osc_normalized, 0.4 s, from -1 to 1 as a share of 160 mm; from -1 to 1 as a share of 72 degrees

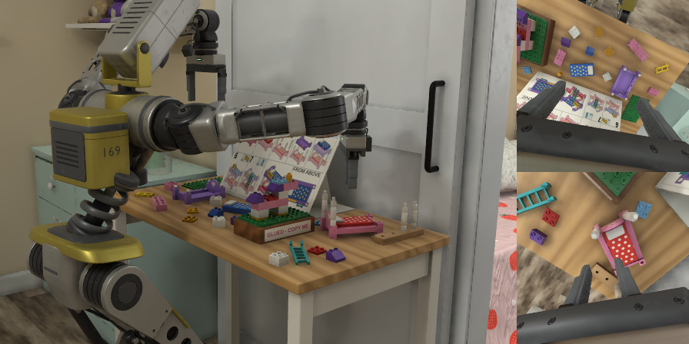R 415 -389 145, 1 0 -100, 73 68 0, 36. L 338 48 324, 0 0 -100, 0 100 0, 110. Base. Camera -848 -1238 498, 72 66 -21, 68 -74 1

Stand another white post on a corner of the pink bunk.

[0.400, -0.362, 0.013, 0.006, 0.004, 0.052, 0.35, 0.000, 0.000, 0.000, 0.000, 0.000, 0.000, -1.00, 0.000, 0.000, 0.000]
